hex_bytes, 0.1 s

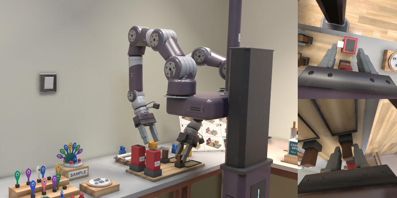R 164 449 1606, -38 85 -37, 70 0 -71, 34. L 19 340 1496, 34 87 -35, -71 0 -70, 53. Base. Camera 509, 0 10 99, 100 -2 0

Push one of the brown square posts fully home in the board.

7E8805791800800800A4580080080080080080070A800800800
